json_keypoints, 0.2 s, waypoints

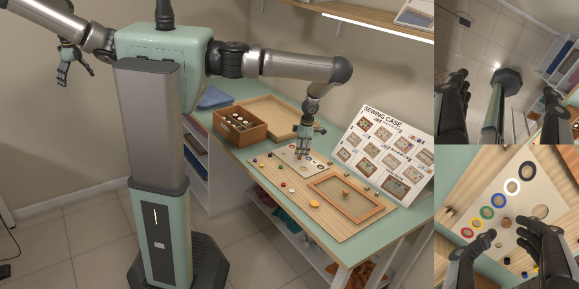R 347 -536 74, 0 0 -100, -99 -11 -1, 34, tips 0 -27 145, 23 25 146, 0 25 147, -23 25 147. L 198 526 370, 1 0 -100, 90 -43 1, 126, tips 0 76 145, 23 -74 147, 0 -74 147, -23 -74 147. Base. Camera -931 -437 917, 80 20 -56, 26 -97 2
{"right": {"points": [346.6, -536.4, 194.2, 374.1, -532.9, 74.3, 320.1, -538.8, 74.0], "thumb": [0.0, -26.8, 144.6], "index": [23.0, 24.6, 146.4], "middle": [0.0, 25.2, 146.8], "ring": [-23.0, 25.0, 146.8]}, "left": {"points": [197.0, 526.1, 490.1, 263.6, 494.4, 370.5, 131.9, 557.4, 369.6], "thumb": [0.0, 75.7, 144.9], "index": [23.0, -74.1, 146.5], "middle": [0.0, -74.1, 146.5], "ring": [-23.0, -74.1, 146.5]}, "base": [0.0, 0.0, 0.000]}

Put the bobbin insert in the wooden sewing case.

{"right": {"points": [348.4, -535.9, 194.2, 376.1, -531.8, 74.4, 321.5, -537.8, 74.1], "thumb": [0.0, -27.6, 144.5], "index": [23.0, 24.7, 146.3], "middle": [0.0, 25.3, 146.7], "ring": [-23.0, 25.1, 146.8]}, "left": {"points": [196.9, 525.6, 490.1, 263.9, 494.0, 370.7, 132.3, 557.4, 369.4]}, "base": [0.4, 0.4, 0.001]}
